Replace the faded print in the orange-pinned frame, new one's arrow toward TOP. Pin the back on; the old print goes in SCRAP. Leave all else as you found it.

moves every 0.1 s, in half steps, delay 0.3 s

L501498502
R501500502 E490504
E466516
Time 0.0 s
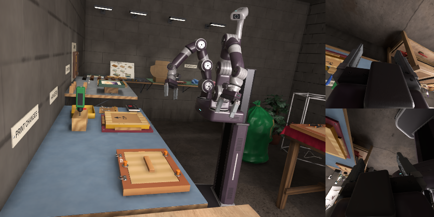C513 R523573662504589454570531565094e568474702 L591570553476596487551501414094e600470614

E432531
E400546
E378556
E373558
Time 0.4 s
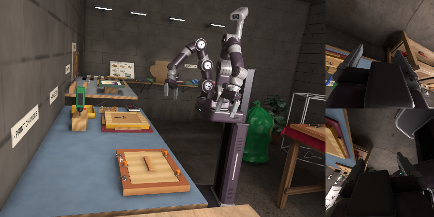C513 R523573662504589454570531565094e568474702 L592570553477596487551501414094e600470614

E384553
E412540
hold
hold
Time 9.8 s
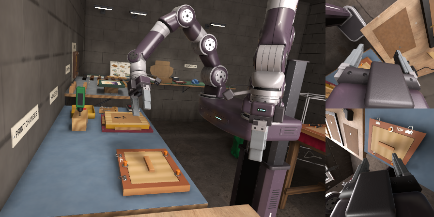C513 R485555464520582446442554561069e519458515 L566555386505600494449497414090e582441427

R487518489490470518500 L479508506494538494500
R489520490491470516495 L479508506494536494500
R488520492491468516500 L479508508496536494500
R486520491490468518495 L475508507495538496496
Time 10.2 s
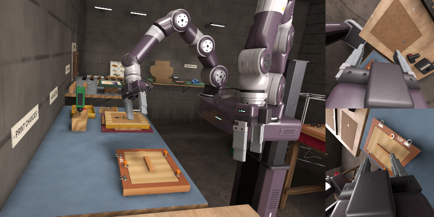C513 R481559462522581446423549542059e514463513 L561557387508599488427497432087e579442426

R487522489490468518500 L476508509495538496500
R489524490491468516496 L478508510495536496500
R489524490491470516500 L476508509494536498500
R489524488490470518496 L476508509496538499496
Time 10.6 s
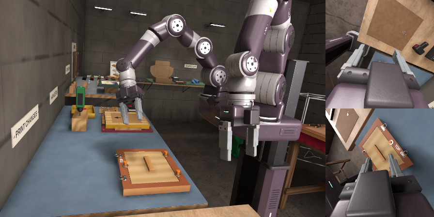C513 R478563459525581446410540519049e509469511 L555559388508598482411499455083e575443426

R491526489490468518500 L478506510498538499500
R491528489493468517496 L480508510498538499500
R491530489493470517500 L478508510498538499500
R494532487490470518500 L477506512500538500496
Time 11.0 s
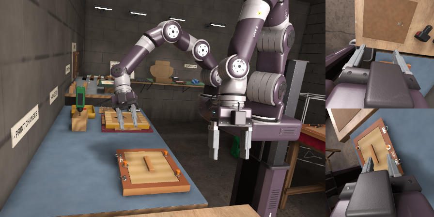C513 R476569457528580447405530494041e505475508 L550561390504597477402500481079e573444427

R494534487490468518500e482530484 L479506512502538501500e496500499
R496536486490468518497e481532481 L479506512501538503500e492504498
R499540483491468516500 L479506514501536503500
R502542480491470516500 L479506514501538503495
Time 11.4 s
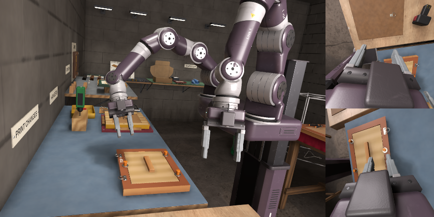C513 R473577453531581450407515466037e501484504 L544563392497597476401500514075e571446427

R515536473493476515500 L477508514501538503500
R527528469495484509500 L481506515501536503500
R521514480 L491502510499522502500
R510504495499498502500
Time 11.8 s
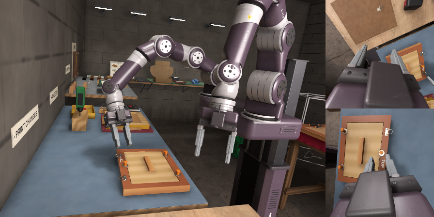C513 R473585449533581452415503448034e499491501 L540565394490597478407499537070e569446426

R503498503499500502500
hold
hold
L499500502
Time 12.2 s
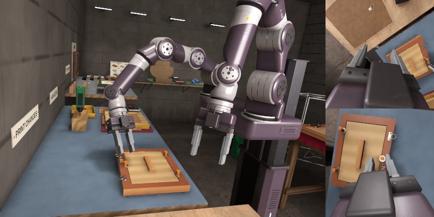C513 R477588445533582453418500443034e500493498 L538566396487597480413498550070e568446426

hold
R501496503
hold
hold
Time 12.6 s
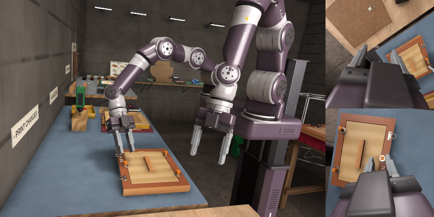C513 R476588446533582453418500443034e500493498 L537566396487597480413498549070e568446426

hold
L493500508500516500500
L483504513499532502496
L478506516499538504500
L480506517501538504500
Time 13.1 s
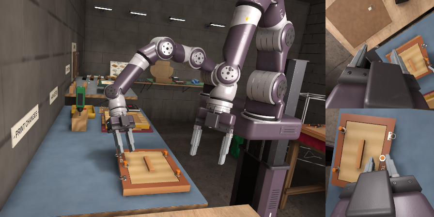C513 R476588446533582452418500443034e500493498 L537566396487597480413498549070e568446426

L479504519501538504500
L479506519499538504495
L479506519499538504500
L481506519499538504500
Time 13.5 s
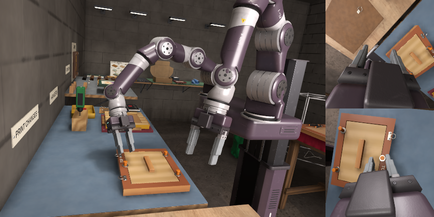C513 R476588446533582452418500443034e500493498 L533567399480597484429497570066e565447424

L481506521498538506500
L479504520500538506496
L479504520500538506500
L481506521498538506497
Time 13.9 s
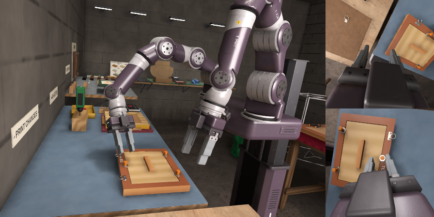C513 R476588446533582452418500443034e500493498 L528569402474596490451496587061e563448423

L480504523498538508500
L482504524499536508500
L481504525499536508500
L479504525502536507495
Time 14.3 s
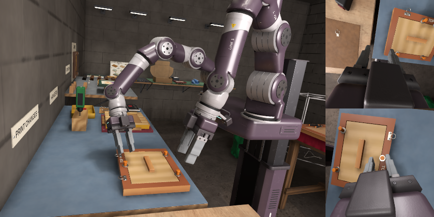C513 R476588446533582453418500443034e500493498 L523570406468595497479496598054e560450422

L478506529502538507500
L478508531502538507500
L479506533502538507500
L479506538502538507495
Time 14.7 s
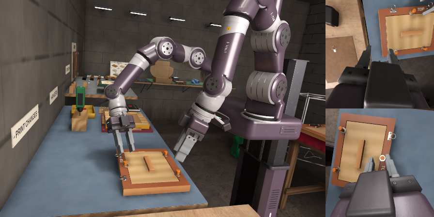C513 R477588446533582452418500443034e500493498 L519571411464593507506495600049e558452420

L478506537502536507500
L477508539502536507500
L479508539502538507500
L480508542504538508497
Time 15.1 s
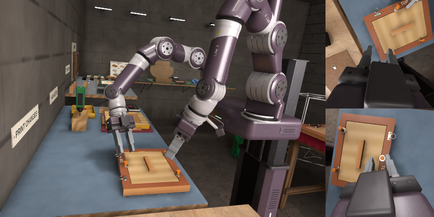C513 R476588446533582453418500443034e500493498 L514573418463591518534495594044e553454419

L482508543504538506500
L480508544503538505500
L481510544502536507500
L481512546502536507500
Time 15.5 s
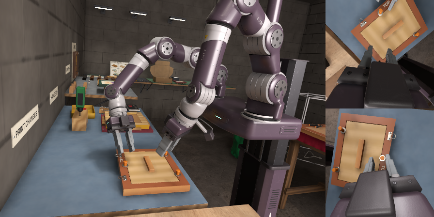C513 R476588446533582453418500443034e500493498 L509576426466589530559496581041e547458419

L482512549502536507500
L483514551502538507500
L481518559504538506500
L478524562503536505500
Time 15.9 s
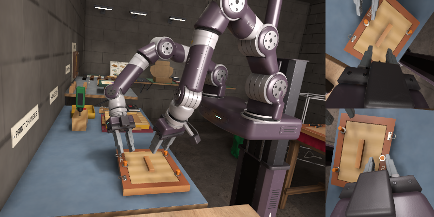C513 R476588446533582453418500443034e500493498 L504578436472587540579497561041e541462422

L478534562501530503500
L482538555501522503500
L490524532502510501500
L499506510500502500500
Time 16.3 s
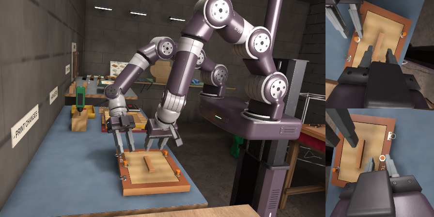C513 R476588446533582453418500443034e500493498 L500583448481586548593500536041e533468426

L502498501
R504498501
hold
hold
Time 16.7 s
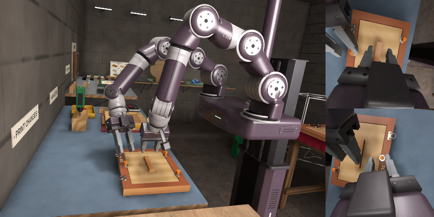C513 R476588446533582452418500443034e500493498 L497588455487585551597500526041e527473431

hold
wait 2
R504518487500500500496 L501524496500502500494
R506538475 L499550491500502500493
R505542478 L501550492
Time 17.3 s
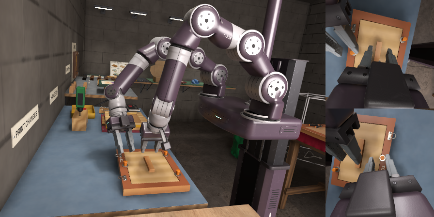C513 R476588446533582452418500443034e500493498 L497588455486585550596500527041e527473431

R503534490 L503536497
R504518501 L506526502499500502500
L507522504
L505512504
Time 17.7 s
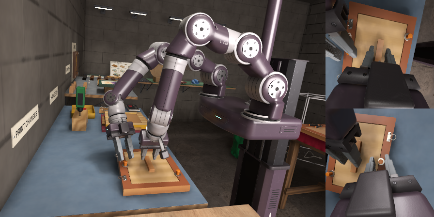C513 R477594442533582453418500443030e500499495 L496596454487585551597499526034e524480429

hold
R498500499500500500470 L505512504499500497466
R500498500
hold
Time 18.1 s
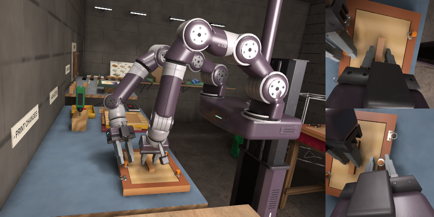C513 R478597442533582452418500443030e500501495 L497599454486585551597501526034e523483428

hold
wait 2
R502484501
R502470501
R500456500 L505512504500500500500
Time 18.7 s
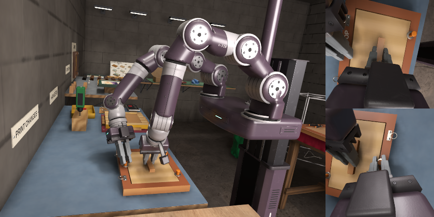C513 R477597442533582452418500443013e500501495 L497599454486585551597500525019e523483429

R497452503499500502500
R491456520508500507500
R481454538519500512500
R475462553526500517500
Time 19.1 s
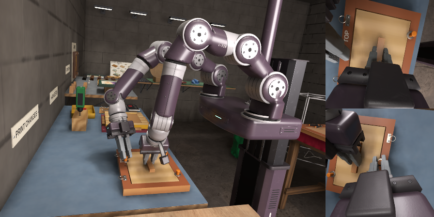C513 R477591442532582452418500443013e500497495 L497599454486585551597501526019e523483428

R470478560532500519500
R468490565533500521500
R467498569534500524500
R465504569532500523500
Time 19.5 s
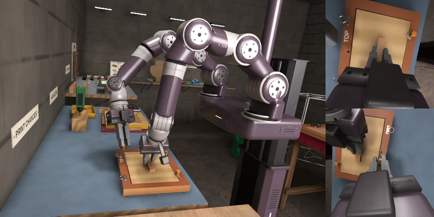C513 R473583451524590464417499444013e503486498 L497599454486585551597501526019e523483428

R465508571532502523500
R463518574532502523500
R460530578532500525500
R463550576531498522500
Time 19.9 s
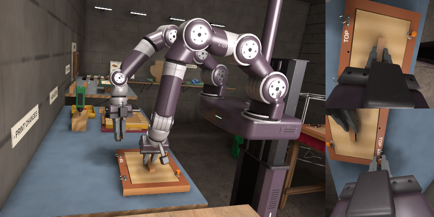C513 R465583465508599486417499444013e505481499 L497599454486585551597501526019e523483428

R468566567526498517500
R478568548518498510500
R490558524509500505500
R499546510506500502500
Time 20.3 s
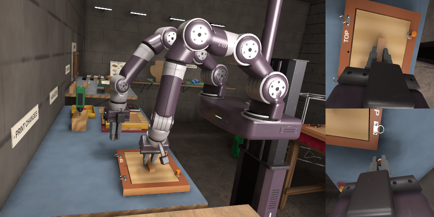C513 R458591481493599508417498444013e504483500 L497599454486585551597501526019e523483428

R501536503
R502518501
R502506501
hold
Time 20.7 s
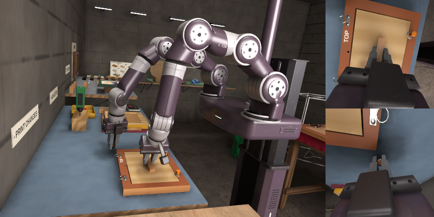C513 R455602485490598515417500444013e500493499 L497599454486585551597501526019e523483428

hold
R502504501499500497515 L503514503
R502500501
R502478501500500500500
R504450499499500504500
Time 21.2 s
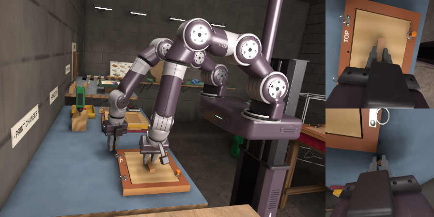C513 R455603485489598515418500443013e500494498 L497599454486585551597501526019e523483428

R524430497495502509500
R546424494491502514500
R570440491486504517500
R586462488478506516503
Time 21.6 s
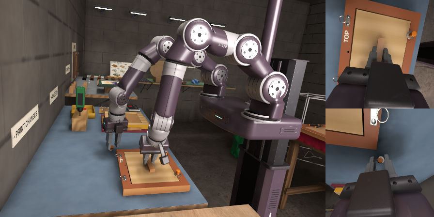C513 R456599485489598514418499443028e501490499 L497599454486585551597501526019e523483428

R591482485470510507500
R592494483465512497500
R588502486465514493500
R587506486465516493503
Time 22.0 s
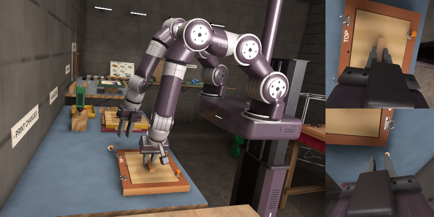C513 R469586483477597504417483447031e513472501 L497599454486585551597501526019e523484428

R585510485466518489500
R580512488468518483500
R569512489471516478500
R560510490473516474500
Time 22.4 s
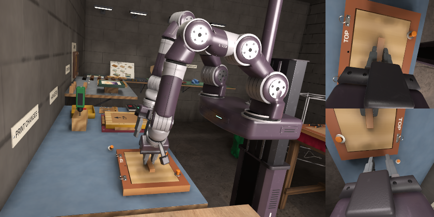C513 R487586480478596481412473461034e519465503 L497599454486585551597501526019e523484428

R554508490475516473500
R551508491476516469500
R547508492478516470500
R544508493482514471500
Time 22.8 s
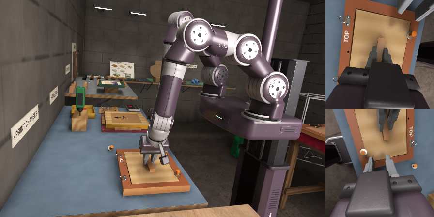C513 R502588477488592463405479478034e516466503 L497599454486585551597501526019e523484428

R529506495490510480500
hold
R502500501498500499500
hold
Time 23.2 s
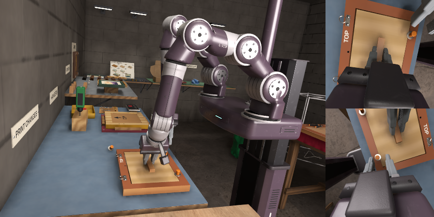C513 R512589475502587450400497491034e511471505 L497599454486585551597501526019e523484428

hold
hold
hold
R498500499
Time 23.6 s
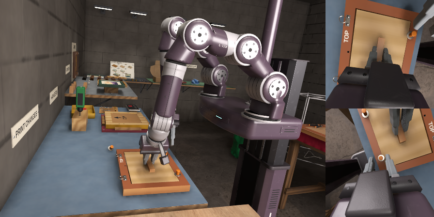C513 R513590475504586449400500492034e510472505 L497599454486585551597501526019e523484428

R499502497
hold
R500500500
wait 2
R502514488500500500496
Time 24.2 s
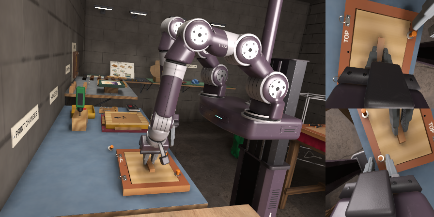C513 R513590475504586448400500492034e510472505 L497599454486585551597501526019e523484428

R500530479
R501536484
R500528494
R500516500
hold
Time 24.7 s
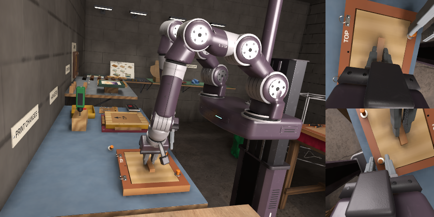C513 R513594472504586448400500492030e509475502 L497599454486585551597501526019e523484428

hold
hold
R500498500500500500470
hold
R500500500
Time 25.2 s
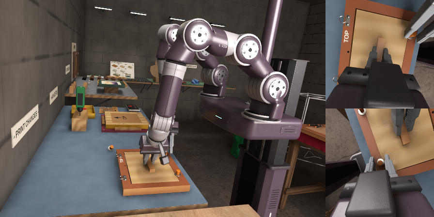C513 R513597472504586448400500492030e508479500 L497599454486585551597501526019e523484428

hold
R500492500
R500480500
R500466500
R500456500
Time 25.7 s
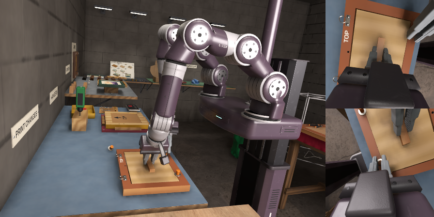C513 R513597472504586449400500492013e508479500 L497599454486585551597501526019e523484428

R492458506504498506500
R477464514512496514500
R464472522519496519500
R456486526527496521500
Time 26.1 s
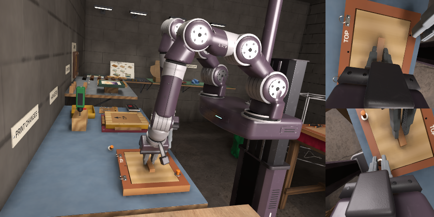C513 R513591472503586449400499492013e510474502 L497599454486585551597500526019e523484428

R450500530532496519500
R447506533535496515500
R442512536539500510500
R442516538540502507500
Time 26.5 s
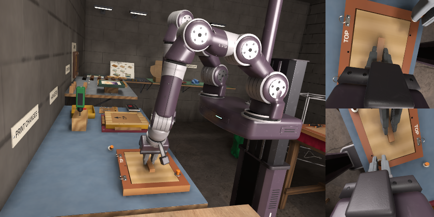C513 R505586477492592463402487488013e516465504 L497599454486585551597500526019e523484428

R442518538539504502500
R442520538540506500500
R440524537539508498500
R440530537537510495500
